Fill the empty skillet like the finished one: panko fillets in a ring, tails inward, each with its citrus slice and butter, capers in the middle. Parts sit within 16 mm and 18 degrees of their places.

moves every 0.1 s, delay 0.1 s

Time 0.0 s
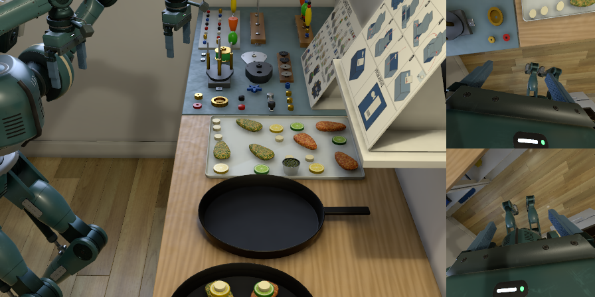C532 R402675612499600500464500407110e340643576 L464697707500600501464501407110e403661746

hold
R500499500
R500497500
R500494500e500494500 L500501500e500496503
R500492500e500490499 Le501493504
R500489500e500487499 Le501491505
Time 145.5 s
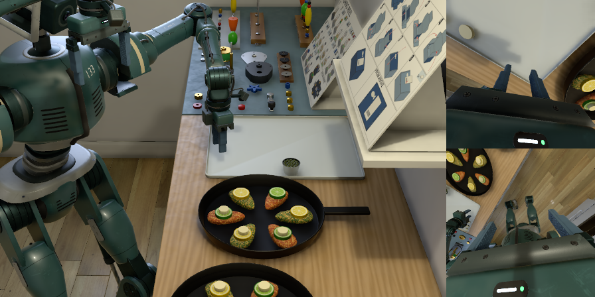C532 R438640541499600500434500425110e368608529 L495742637500600500535500406040e477669708

L498509552501506500500
L499508545501506500500
L499506536500505500500
L500504524500504500500
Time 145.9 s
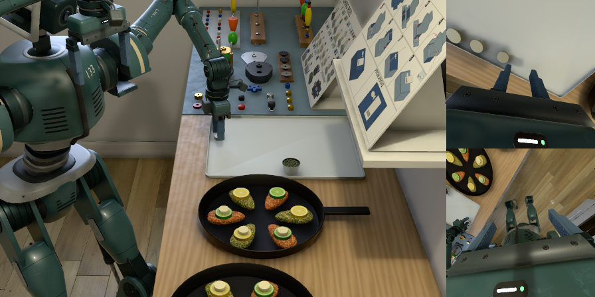C532 R438640541499600500434500425110e368608529 L494745660500600500527500404040e456653715

L500503515501503500500
L500501507501502501500
L500500502
L500500500500500500500
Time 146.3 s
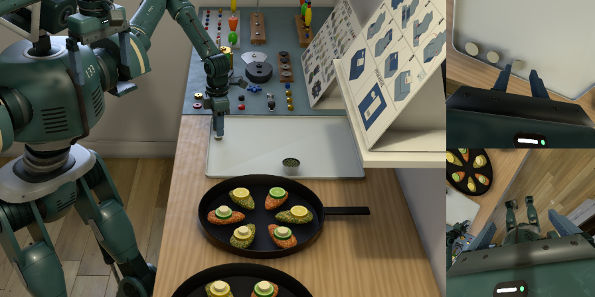C532 R438640541499600500434500425110e368607529 L494746666500600500523500403040e454652716

hold
hold
L500505502
L500511504e502505501
L500515504
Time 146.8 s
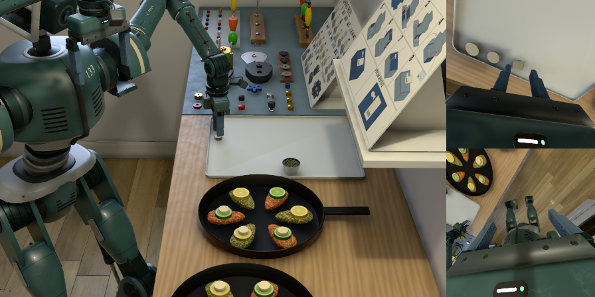C532 R438640541499600500434500425110e368608529 L494748666500600500523500403040e454653716

L500515502500500500497
L500511501
L500507500500500500497
hold
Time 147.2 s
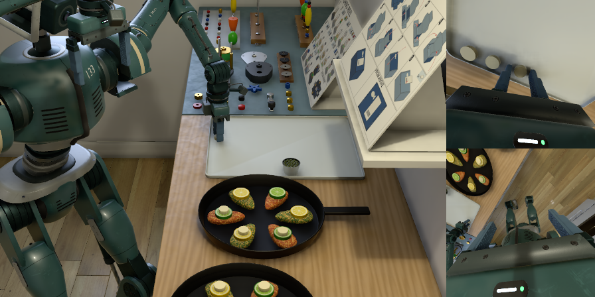C532 R438640541499600500434500425110e368608529 L494753667500600500523500403034e457654715

hold
hold
L500500500500500500497
hold
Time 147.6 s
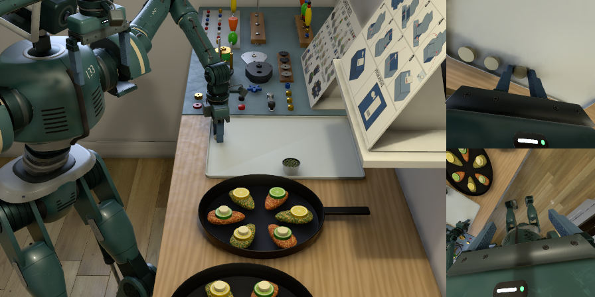C532 R438640541499600500434500425110e368608529 L494753667500600500523500403034e457654715

L500500500500500500497
hold
L500500500500500500497
hold
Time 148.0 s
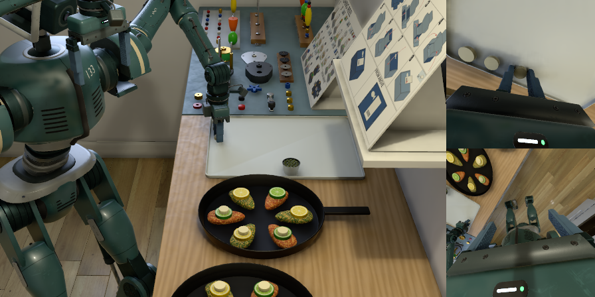C532 R438640541499600500434500425110e368608529 L494753667500600500523500403026e457654715

L500500500500500500497
hold
L500498500
L500493499
L502488497
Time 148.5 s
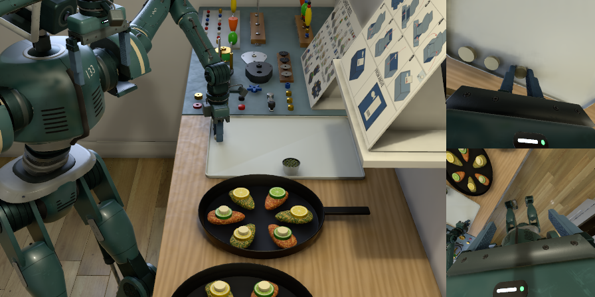C532 R438640541499600500434500425110e368608529 L494753667500600500523500403024e456654716

L504483492
L508482484
L513485473
L519487463
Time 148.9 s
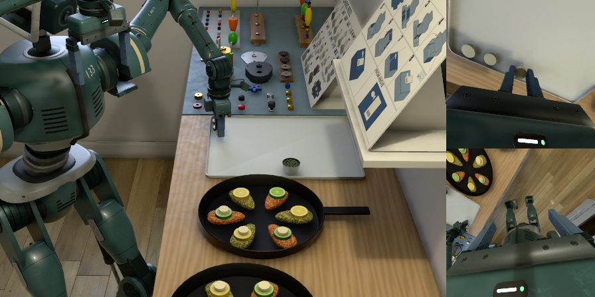C532 R438640541499600500434500425110e368608529 L496746662500600500523500403024e459656715

L522487457
L524489454
L524492452
L525495451
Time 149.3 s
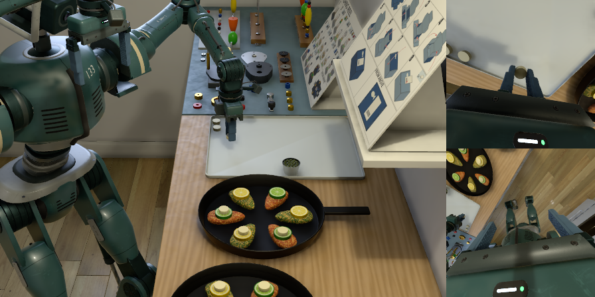C532 R438640541499600500434500425110e368608529 L506741644500600500523500403024e477669708

L525497452
L525498451
L525499451e534531456
L525499450e530527452
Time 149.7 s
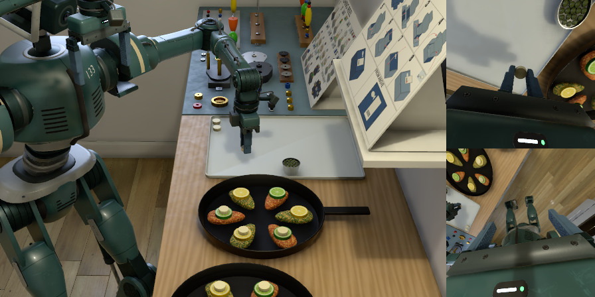C532 R438640541499600500434500425110e368608529 L517740624499600500523500403024e493686692

L525499451
L524501452
L525500452
L525500451
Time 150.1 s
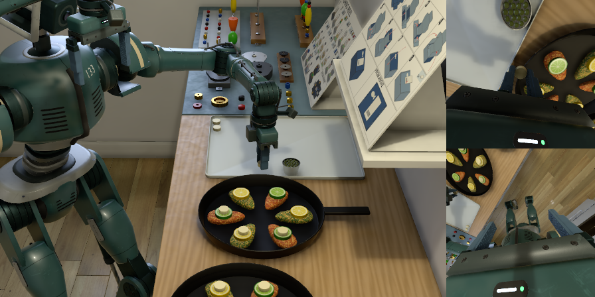C532 R438640541499600500434500425110e368607529 L527740603499600501523501403024e503694670

L525500450
L525501451
L525502452
L523503456
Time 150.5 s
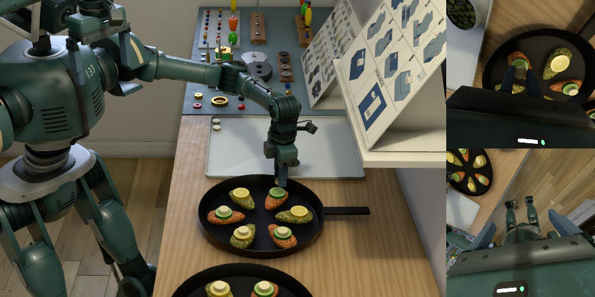C532 R438640541499600500434500425110e368607529 L538740583499600501523501403024e506696646

L519503463
L515502473
L510501484
L506501492
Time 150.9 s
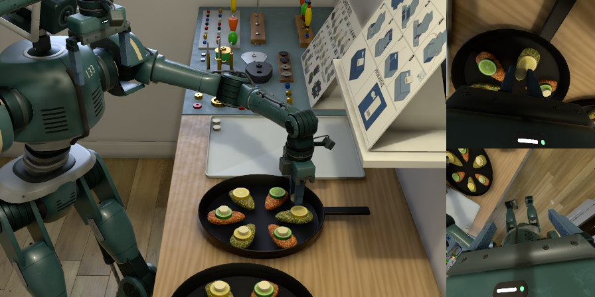C532 R438640541499600500434500425110e368607529 L545741568500600501523501403024e505694630

L502501497
hold
hold
hold
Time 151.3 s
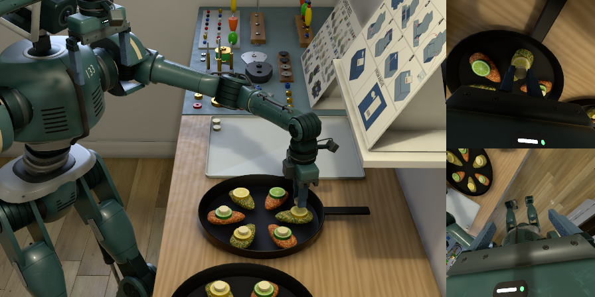C532 R438640541499600500434500425110e368607529 L546741567500600500523500403024e505693629

L501504500e501497501
L501508500e500500501
L500510500
L500510500
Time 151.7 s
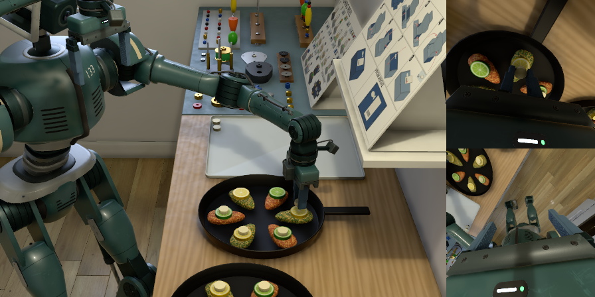C532 R438640541499600500434500425110e368607529 L546743567500600500523500403024e505693629

L500508500
L500505500500500500512
hold
L500501500
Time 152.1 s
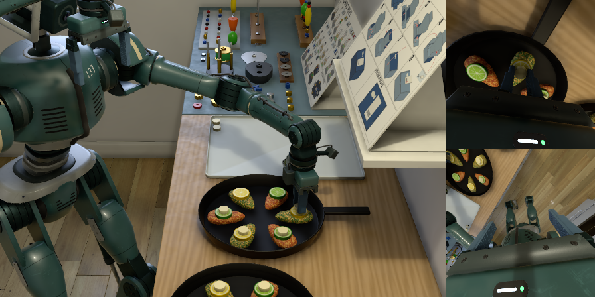C532 R438640541499600500434500425110e368607529 L546746567500600500523500403032e505695629

hold
L500499500
L500495500
L499491501
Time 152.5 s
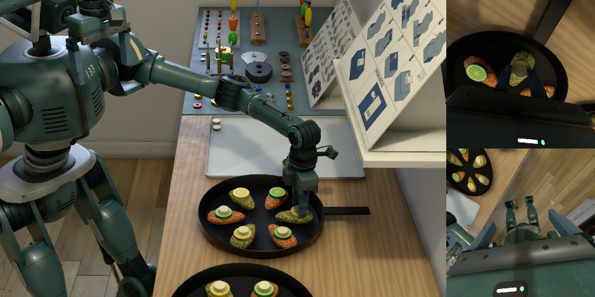C532 R438640541499600500434500425110e368607529 L546746567500600500523500403036e505695629

L497487507500502500500
L494486514500504500500
L489490525500505500500
L485497534500506500500
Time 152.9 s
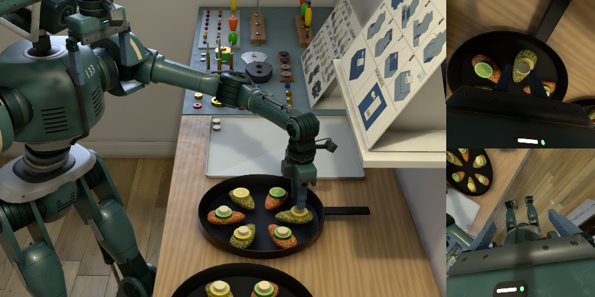C532 R438640541499600500434500425110e368607529 L544741571501600500519500402036e506694637

L482500542500507501500
L479501548500508501500e498500557
L478501550500508500500
L477501551500507500500
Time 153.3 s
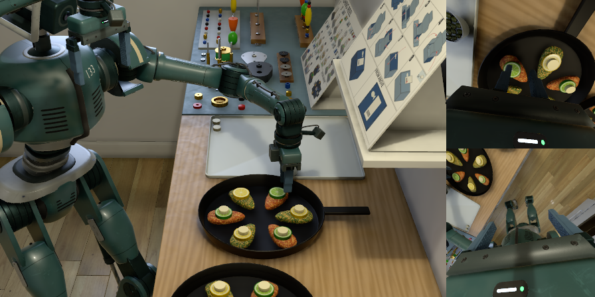C532 R438640541499600500434500425110e368608529 L536740589501600500509500400036e505695660

L477501550500507501500
L478501550500507501500
L478501550500508501500
L478501550501508501500
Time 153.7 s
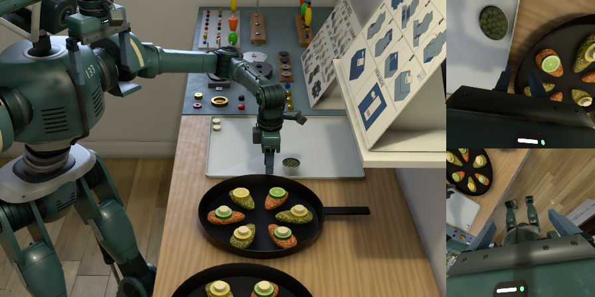C532 R438640541499600500434500425110e368608529 L528741607501600500500500400036e501692677

L477501550501507500500
L478502550500507500500
L478502550500507501500
L477502550500507501500
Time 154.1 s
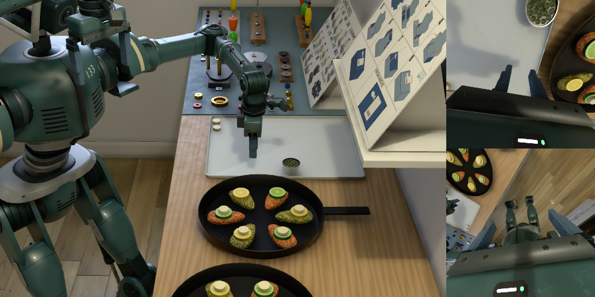C532 R438640541499600500434500425110e368608529 L517741631501600500488500401036e485677702

L478501549500507500500
L478501550501508500500e456463526
L478503550501508500500e455467521
L478505550500507500500e453469517
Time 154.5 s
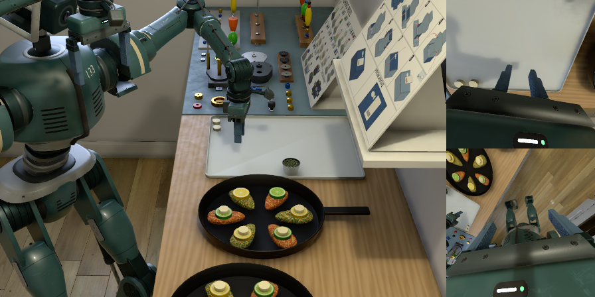C532 R438640541499600500434500425110e368608529 L507742652500600500477500403036e466661713

L478507550500507500500
L479508548500507501500
L482508541501507501500
L486507533501507500500
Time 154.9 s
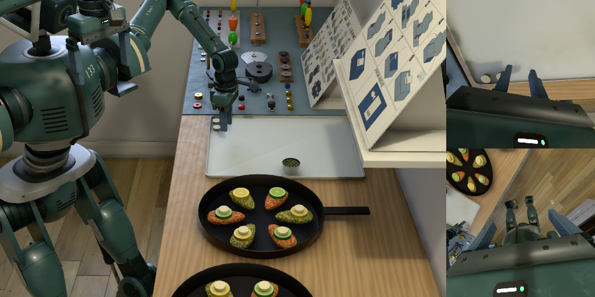C532 R438640541499600500434500425110e368607529 L499744670500600499468500405036e452652716

L490504522500507500500
L494502513500505500500
L497501506
hold
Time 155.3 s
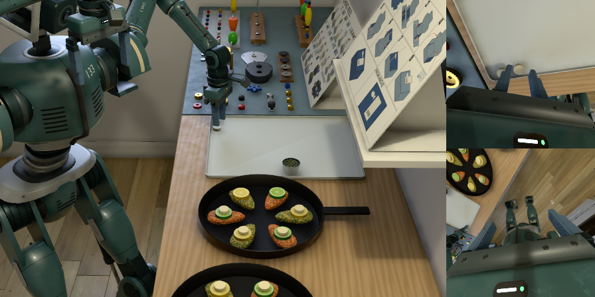C532 R438640541499600500434500425110e368607529 L494746681500600500459500409036e444648717

L500500500
hold
L500501500500500500497
L500506500
L500511499
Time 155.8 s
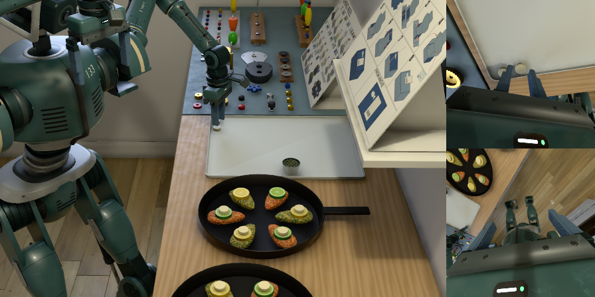C532 R438640541499600500434500425110e368607529 L494747681500600500459500409033e445648717

L500514499
L500514500e508508501
L500511500
L500507500
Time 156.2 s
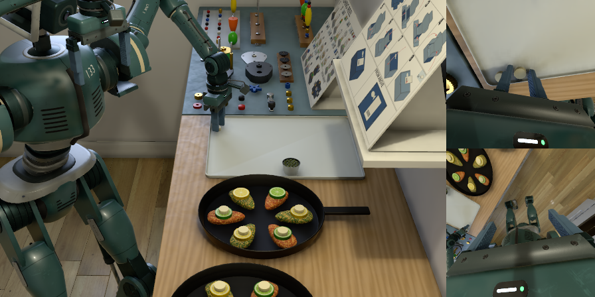C532 R438640541499600500434500425110e368607529 L494753681500600500459500409033e448651717

hold
hold
hold
L500500500500500500497
L500500500500500500496
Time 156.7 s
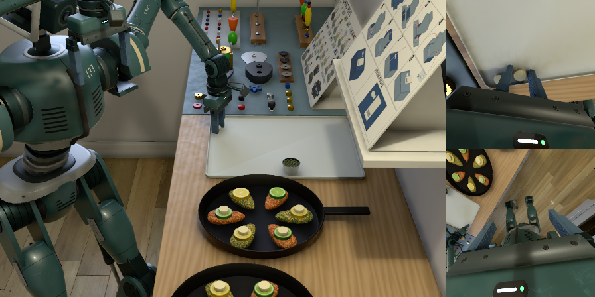C532 R438640541499600500434500425110e368607529 L494753681500600500459500409033e448651717

hold
L500500500500500500497
hold
L500500500500500500497
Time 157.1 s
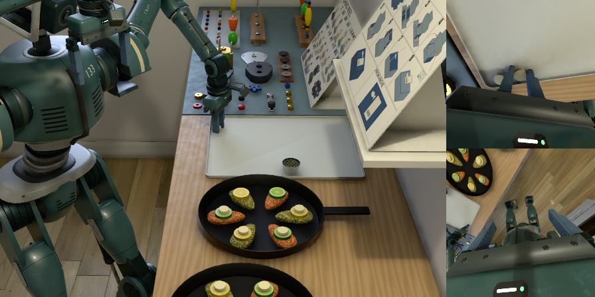C532 R438640541499600500434500425110e368607529 L494753681500600500459500409026e448651717

hold
hold
L500498500
L500493500
L501488497
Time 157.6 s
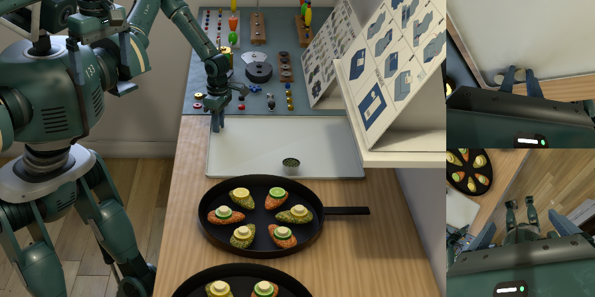C532 R438640541499600500434500425110e368607529 L494752681500600500459500409024e448650717

L502483491
L503483481
L505485471
L507488462
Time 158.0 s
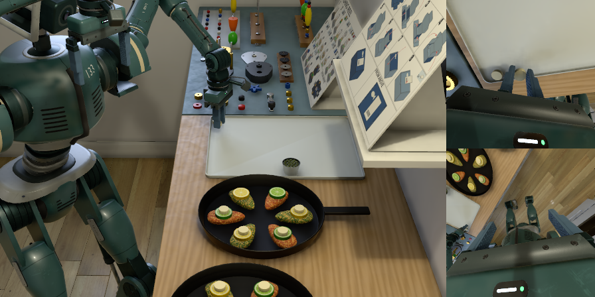C532 R438640541499600500434500425110e368607529 L495746675500600500459500409024e447650717

L508488455
L508489452
L508492450
L509495450
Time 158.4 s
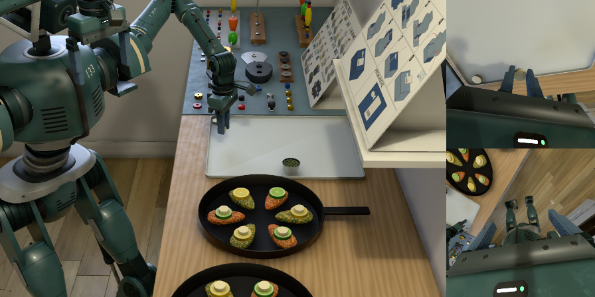C532 R438640541499600500434500425110e368607529 L498741656500600500459500409024e459655715

L509497450
L509498450
L509499449
L509499450
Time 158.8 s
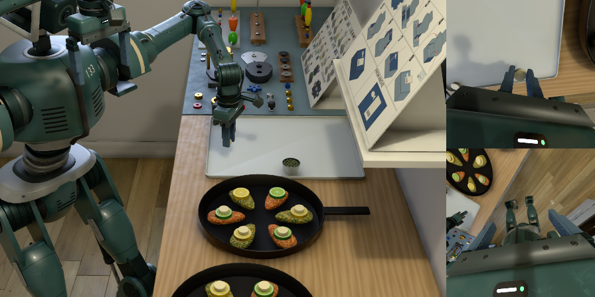C532 R438640541499600500434500425110e368607529 L503740633500600500459500409024e483674704

L509499450
L508499450e532535456
L508500450e528529453
L509500450
